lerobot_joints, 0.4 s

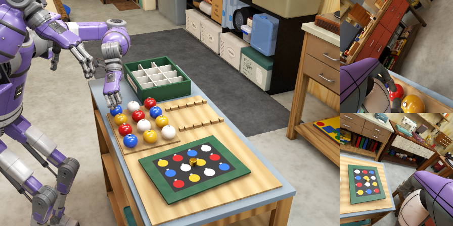R joints 136 54 -50 100 -100 113 -141, 489 -271 408, 0 0 -100, 100 0 0, 96, tips 15 -12 123, 21 106 124, 4 106 125, -13 107 122. L joints 110 49 -82 124 76 -53 -9, 455 31 100, 25 -1 -97, -14 99 -4, 5, tips 17 -32 107, 18 -62 108, 6 -43 74, -10 -40 66. Torso joints 350. Base. Camera 1016 -1058 825, -26 81 -53, 96 29 -2
{"right_j1.pos": 136.3, "right_j2.pos": 54.2, "right_j3.pos": -49.9, "right_j4.pos": 99.9, "right_j5.pos": -100.0, "right_j6.pos": 112.8, "right_j7.pos": -140.9, "right_grip.pos": 100, "right_thumb_x.pos": 15.0, "right_thumb_y.pos": -12.0, "right_thumb_z.pos": 123.1, "right_index_x.pos": 21.1, "right_index_y.pos": 105.6, "right_index_z.pos": 124.2, "right_middle_x.pos": 4.0, "right_middle_y.pos": 106.3, "right_middle_z.pos": 125.3, "right_ring_x.pos": -12.5, "right_ring_y.pos": 106.7, "right_ring_z.pos": 121.6, "left_j1.pos": 110.4, "left_j2.pos": 48.6, "left_j3.pos": -81.6, "left_j4.pos": 124.2, "left_j5.pos": 75.5, "left_j6.pos": -53.3, "left_j7.pos": -9.3, "left_grip.pos": 6, "left_thumb_x.pos": 17.4, "left_thumb_y.pos": -32.0, "left_thumb_z.pos": 106.8, "left_index_x.pos": 18.2, "left_index_y.pos": -61.7, "left_index_z.pos": 107.6, "left_middle_x.pos": 6.3, "left_middle_y.pos": -43.3, "left_middle_z.pos": 74.2, "left_ring_x.pos": -9.9, "left_ring_y.pos": -40.2, "left_ring_z.pos": 65.7, "t1.pos": 349.6, "forward.pos": 0.0, "left.pos": 0.0, "turn_left.pos": 0.0}

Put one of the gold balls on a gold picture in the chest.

{"right_j1.pos": 136.3, "right_j2.pos": 54.2, "right_j3.pos": -49.9, "right_j4.pos": 99.9, "right_j5.pos": -100.0, "right_j6.pos": 112.8, "right_j7.pos": -140.9, "right_grip.pos": 100, "right_thumb_x.pos": 14.9, "right_thumb_y.pos": -12.0, "right_thumb_z.pos": 123.1, "right_index_x.pos": 21.1, "right_index_y.pos": 105.6, "right_index_z.pos": 124.3, "right_middle_x.pos": 3.9, "right_middle_y.pos": 106.3, "right_middle_z.pos": 125.3, "right_ring_x.pos": -12.6, "right_ring_y.pos": 106.7, "right_ring_z.pos": 121.6, "left_j1.pos": 108.8, "left_j2.pos": 48.3, "left_j3.pos": -82.4, "left_j4.pos": 123.0, "left_j5.pos": 73.6, "left_j6.pos": -52.2, "left_j7.pos": -10.2, "left_grip.pos": 5, "left_thumb_x.pos": 17.4, "left_thumb_y.pos": -31.9, "left_thumb_z.pos": 106.8, "left_index_x.pos": 18.2, "left_index_y.pos": -62.2, "left_index_z.pos": 107.8, "left_middle_x.pos": 6.2, "left_middle_y.pos": -43.7, "left_middle_z.pos": 74.9, "left_ring_x.pos": -9.9, "left_ring_y.pos": -40.2, "left_ring_z.pos": 65.5, "t1.pos": 349.6, "forward.pos": 0.1, "left.pos": 0.0, "turn_left.pos": 0.0}
